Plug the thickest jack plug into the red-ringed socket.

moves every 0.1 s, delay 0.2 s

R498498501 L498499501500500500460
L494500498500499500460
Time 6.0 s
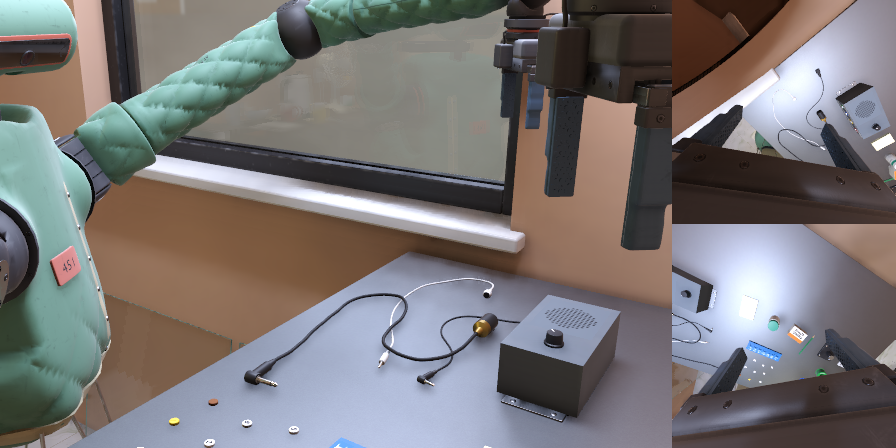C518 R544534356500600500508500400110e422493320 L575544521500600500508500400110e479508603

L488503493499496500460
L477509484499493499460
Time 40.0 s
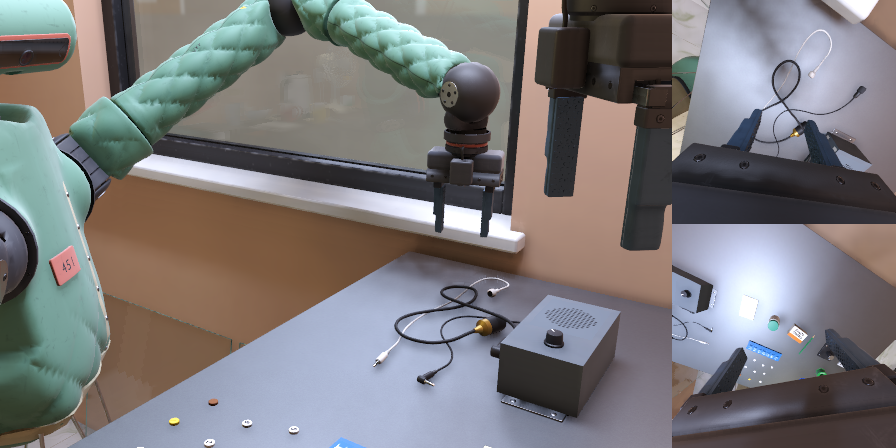C518 R543534356500600500508500400110e422493320 L550584498500600500594500466060e474496596

hold
hold
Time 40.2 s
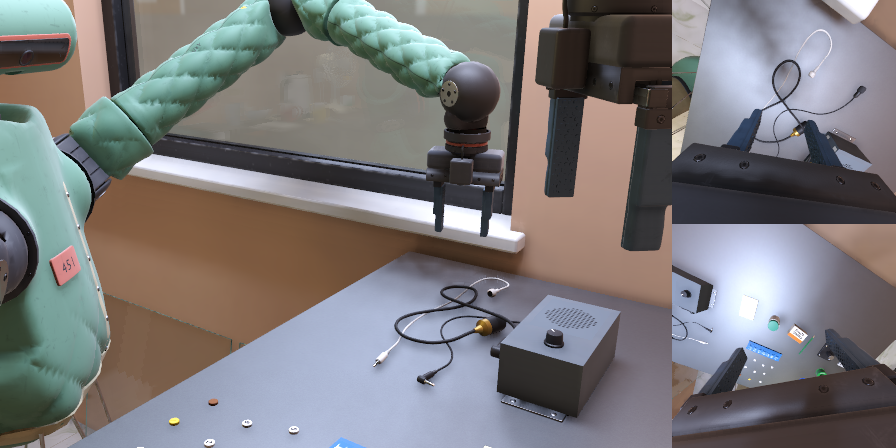C518 R544534356500600500508500400110e422493320 L550584498500600500594500466060e474496596

hold
hold
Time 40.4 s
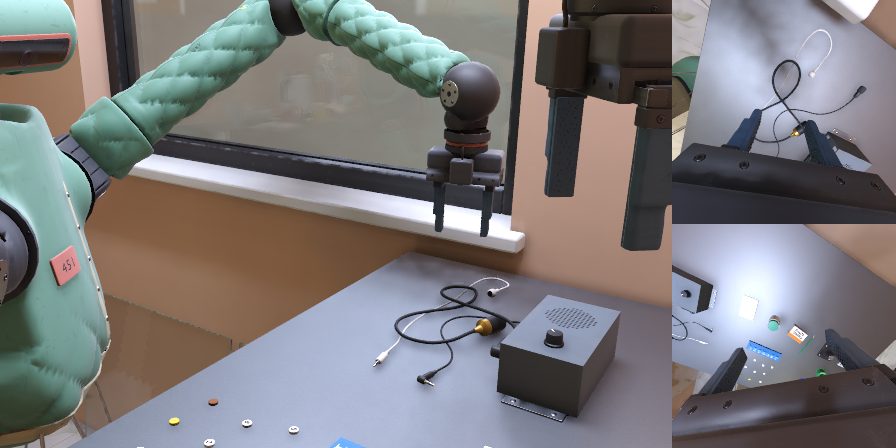C518 R544534356500600500508500400110e422493320 L550584498500600500594500466060e474496596

hold
hold
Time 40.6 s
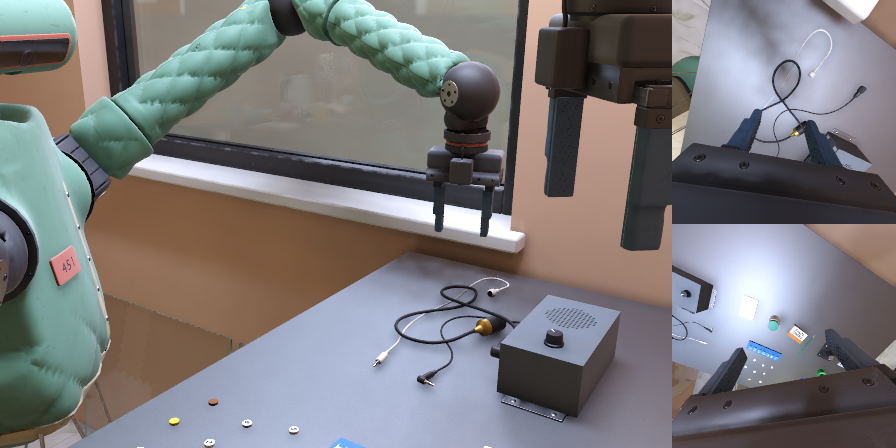C518 R543534356500600500508500400110e422493320 L550584498500600500594500466060e474496596

hold
hold
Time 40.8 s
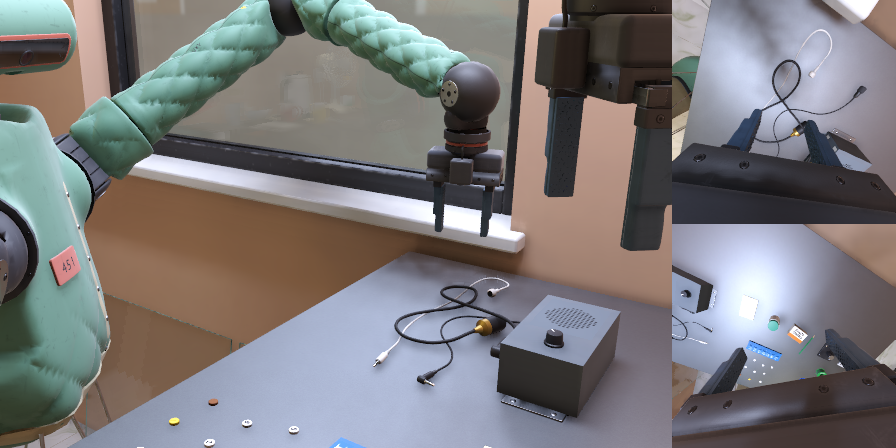C518 R543534356500600500508500400110e422493320 L550584498500600500594500466060e474496596

done
